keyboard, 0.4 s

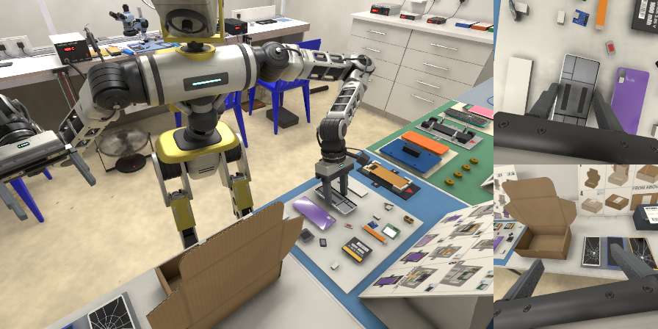R -350 358 364, 65 52 -55, -62 -5 -78, 110. L 271 580 588, 18 95 -26, -83 0 -56, 57. Base. Camera 609, 0 62 79, 100 0 0

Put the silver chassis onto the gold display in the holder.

L> d3 r10 w2 x6
